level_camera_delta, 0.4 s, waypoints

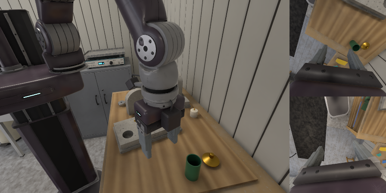R -371 112 121, 0 100 0, 87 0 50, 94. L 19 256 229, -1 100 0, 86 1 51, 66. Base. Camera 460, -3 48 88, 100 7 0

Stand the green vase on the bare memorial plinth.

R501500500 L610601532500498499500 B500500500
